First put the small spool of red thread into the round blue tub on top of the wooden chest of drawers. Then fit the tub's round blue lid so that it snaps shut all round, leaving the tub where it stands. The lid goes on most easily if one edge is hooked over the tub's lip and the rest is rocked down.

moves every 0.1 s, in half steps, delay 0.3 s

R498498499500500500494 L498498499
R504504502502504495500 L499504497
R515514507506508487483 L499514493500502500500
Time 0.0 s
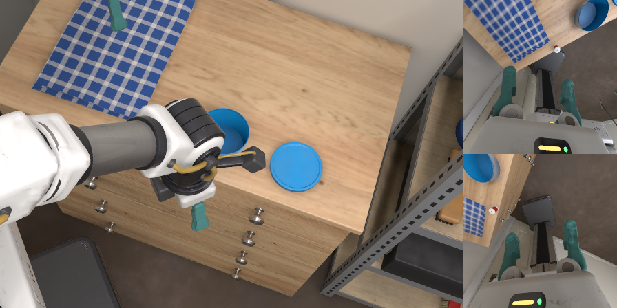C566 R500703322500600500543500410072e449605284 L468695397500600500543500410072e410604360

R527524514509514480500 L501526487500504500500
R534530518512520474473 L502534486500504500497
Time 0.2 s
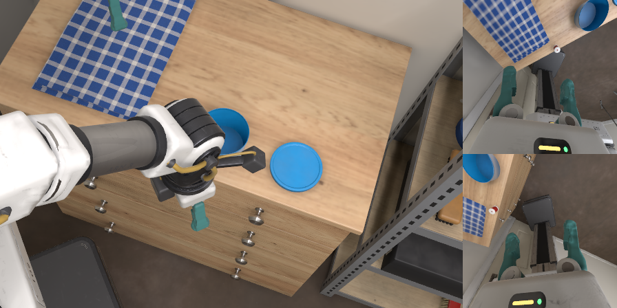C566 R500703323501600500542500409072e449605284 L468695397500600500543500410072e410604361

R539532520512522468500 L503542484500506500500
R541532521513522466495 L501546483501506498500
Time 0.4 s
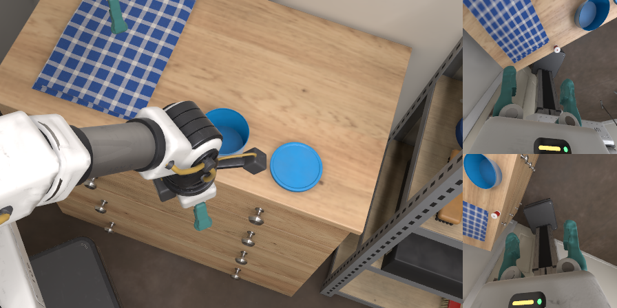C566 R503705324507600503538500408058e450605285 L468698396500600500542500409072e411604361

R539532524517522468500 L500550480501506498500
R539534524521520472500 L502550481500506500497
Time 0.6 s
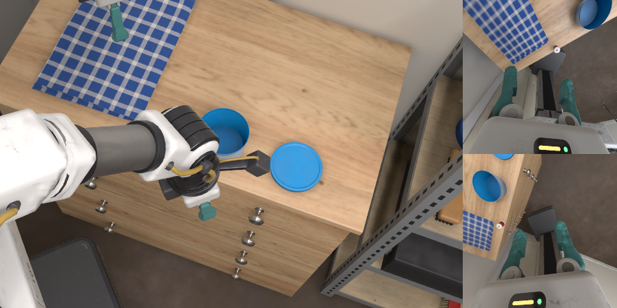C566 R507709326517598506531500405045e451606287 L469702395500600500540500408069e413605362

R539534524526518477500 L503552479500506500500
R542536523531516479500 L503552479500506500500
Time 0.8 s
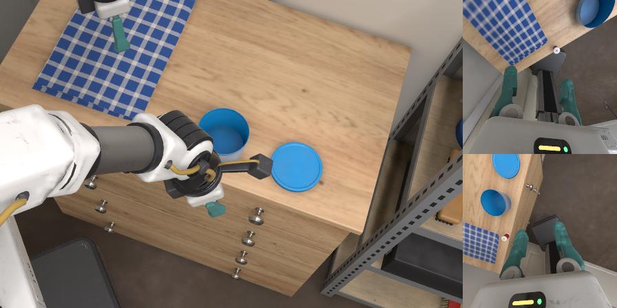C566 R511712328528596509524502403040e452607290 L469707393500600500538500408069e415606363

R544536524535514481500 L503552479500506500500
R544536524537512482500 L503550479500506500497
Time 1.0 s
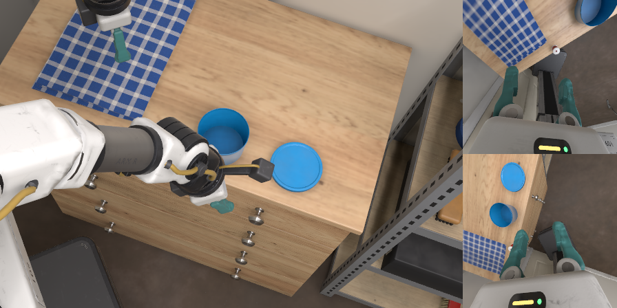C566 R515716331536592514518508402040e454609294 L470712391500600500536500407066e419607364

R541536525538510484500 L503550479501508498500
R539534524538508489500 L503550479501508498500
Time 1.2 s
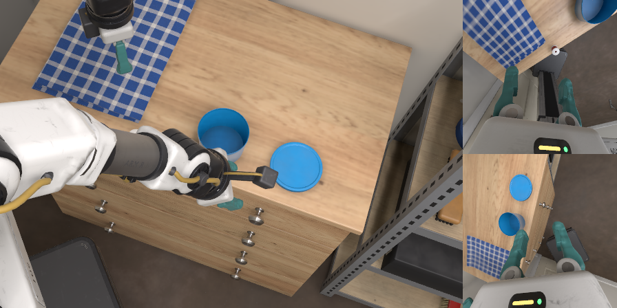C566 R518719333541589520515515402040e455610295 L470716390500600500535500406066e420608365

R538532524539506496500 L504552482501506498500
R536532523541504501500 L505552480500506500497
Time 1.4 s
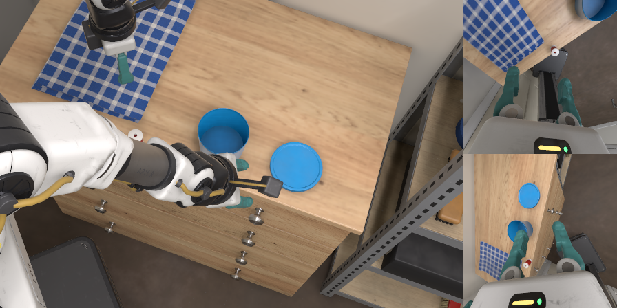C566 R523722336547583529512526404040e459613298 L470722388499600500533500405063e423609366

R534532522542502504500 L505550480500506500500
R534530522542502504500 L503550479500506500500
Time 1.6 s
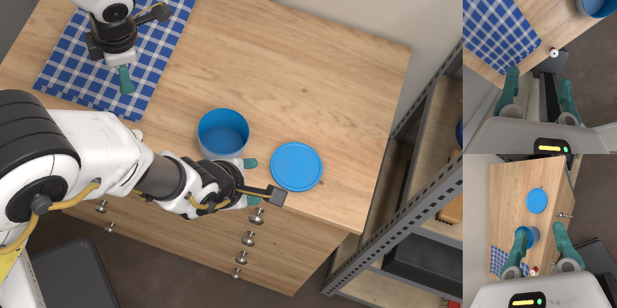C566 R528727339551576540511541409040e468619299 L471728386500600500530500405063e429613368

R534528522542502504500 L502550481501506498500
R532528521541500507500e563562472 L502550481501506498496
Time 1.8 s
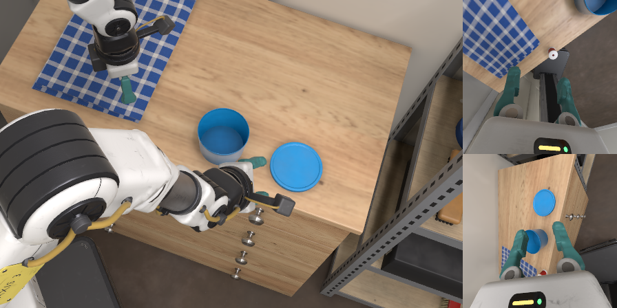C566 R531730341550571550509553416040e476623296 L472734384499600500528500404060e432615369

R530526520541498512500 L502550481501508498500
R528526519539496516500 L502552481500508500500
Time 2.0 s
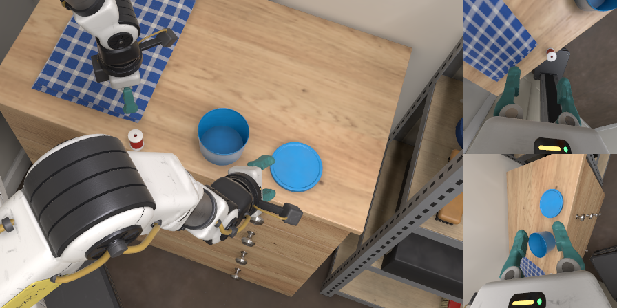C566 R535733344549564559507564424040e483629294 L472739382500600500526500403060e436618369

R527524519538494517500 L502550481500506500500
R527524519538494517500 L503550479500504500500
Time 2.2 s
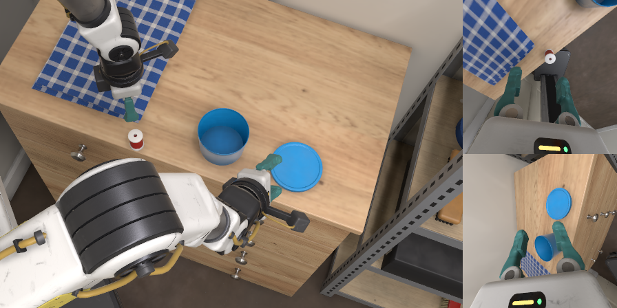C566 R538736346547558567505574433040e488635291 L472744380500600500523500403056e440621369

R526522516538494517500 L504544482
R526522516536494518500 L503540484
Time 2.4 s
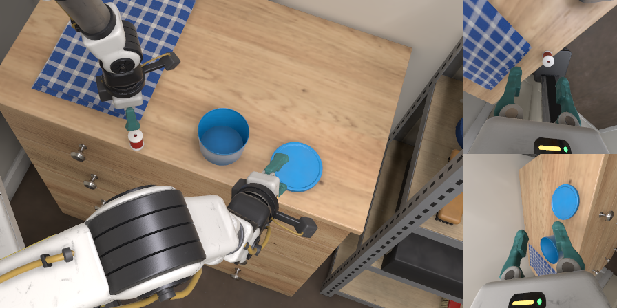C566 R541739348543551575501582443040e493641287 L473750378500600500521500402056e444625369

R522520514532494517500 L501530487
R517516512525496513500 L500522489
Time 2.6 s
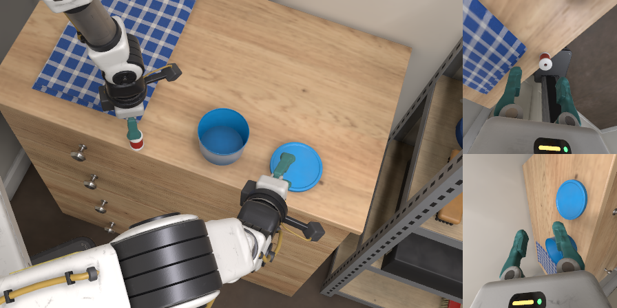C566 R543741350539545580498587451040e495645285 L473753377500600500520500402056e445627369

R510510507516498507500 L499512493
hold
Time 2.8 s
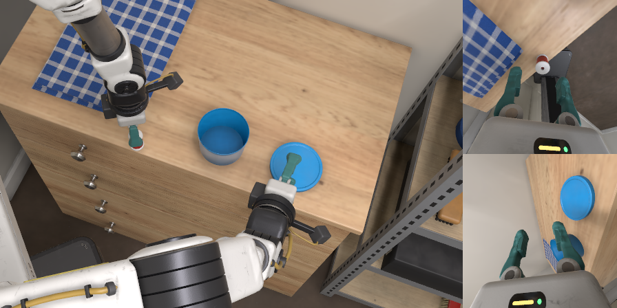C566 R546744352534536587492593464040e500656281 L474758375500600500520500402056e449632368

hold
hold
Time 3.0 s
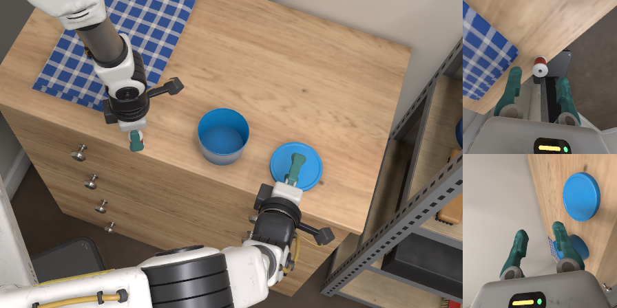C566 R547745353532532589490595470040e500660281 L474760374500600500520500402056e450633368

hold
R498498499
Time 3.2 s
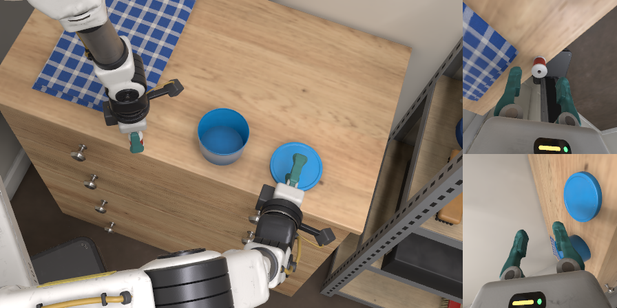C566 R547745353532531590489595471040e500661281 L474760374500600500520500402056e450633368

hold
R498496499
L496496500
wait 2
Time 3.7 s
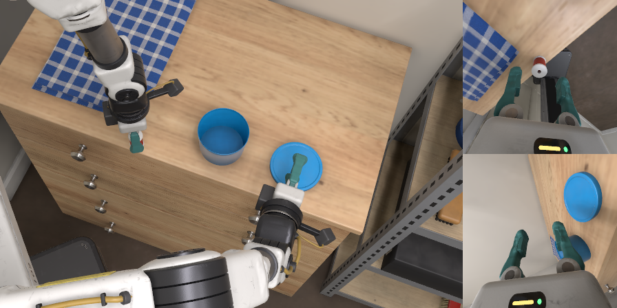C566 R548745353532531589489595471040e500661281 L474760374500600500520500402056e450633368

L498500499
hold
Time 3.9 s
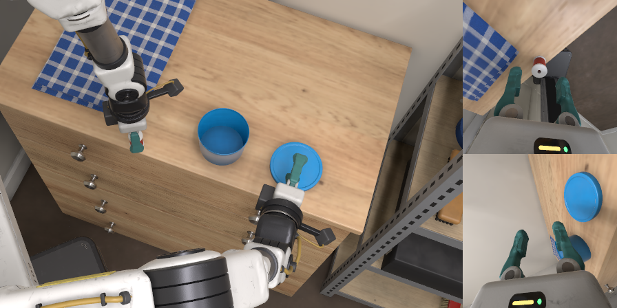C566 R548745353532531589489595471040e500661281 L474760374500600500520500402056e450633368

L498504499
L500522500498502499500
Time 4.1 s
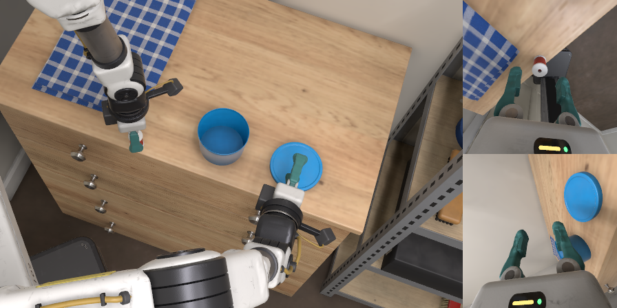C566 R548745353532531589489595471040e500661281 L474759374500600500520500402056e450633368

L502540501
L501548503
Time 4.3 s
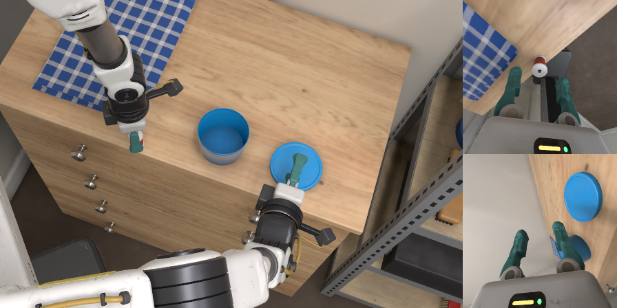C566 R548745353532531589489595471040e500661281 L474760374500600500520500402056e450633368

L499542502
L497526501
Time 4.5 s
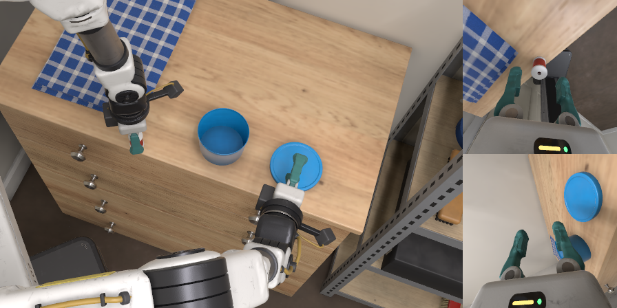C566 R547745353532531589489595471040e500661281 L474764374500600500519500402056e452637369

R496496498
hold
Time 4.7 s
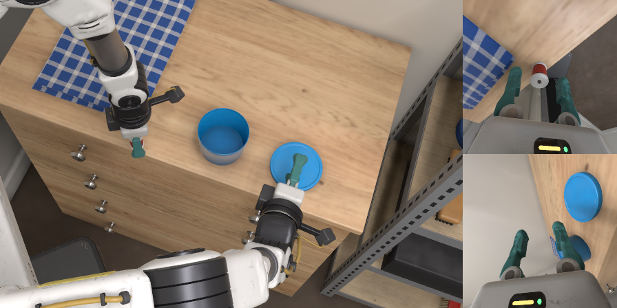C566 R548745353532531589489595471040e500661281 L474768375500600499519499402056e454641370

L496498498500500500460
L498498499500500500460
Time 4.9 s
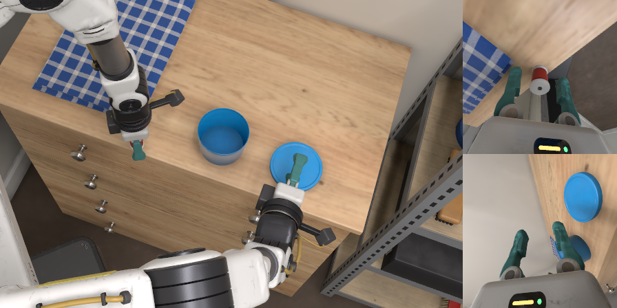C566 R548745353532531589489595471040e500661281 L474770375500600499519500402056e455642370

L498498499500500500460
L498498499500500500460
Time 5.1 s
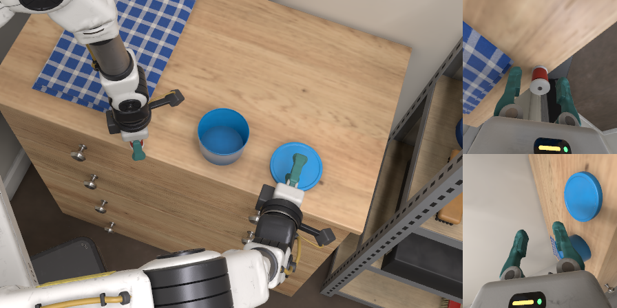C566 R547745353532531589489595471040e500660281 L474770375500600500519500402056e455642370

L498498499500500500476
hold
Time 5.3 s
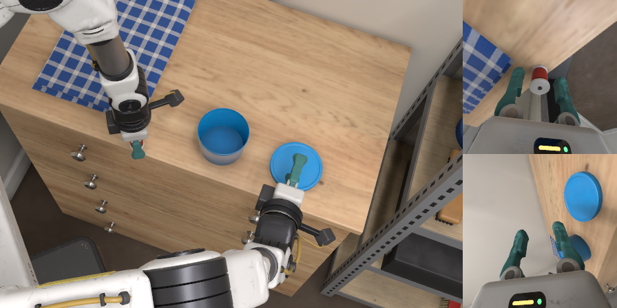C566 R547745353532531589489595471040e500660281 L474770375500600500519500402024e455642370

hold
hold
